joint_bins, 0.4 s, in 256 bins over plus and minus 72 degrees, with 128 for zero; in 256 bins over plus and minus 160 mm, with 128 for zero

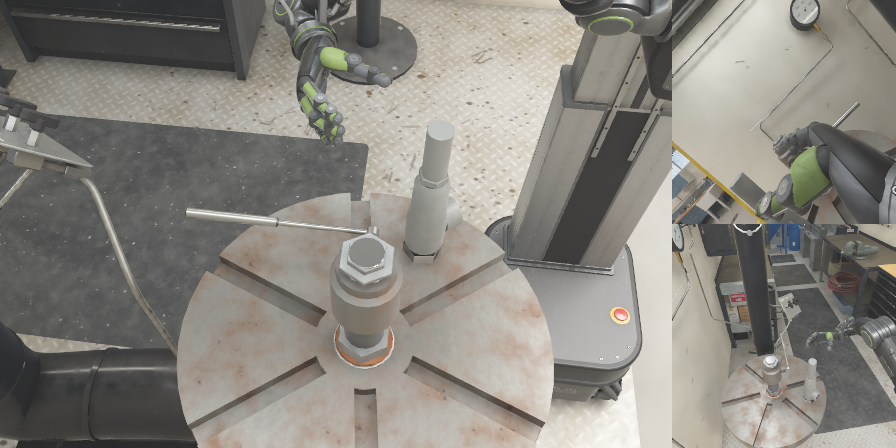R joints 153 43 -81 88 -86 115 134, 298 -486 243, 50 86 0, 86 -50 0, 79, tips 16 2 113, 25 97 111, 7 98 114, -12 98 111, -29 95 92. Torso joints 794. Camera 911 -417 868, -56 -9 -83, -14 99 -2

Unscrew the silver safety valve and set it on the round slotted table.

128 128 128 127 128 128 128 244 128 128 128 128 128 128 128 128 128 128 128 128 128 128 128 128
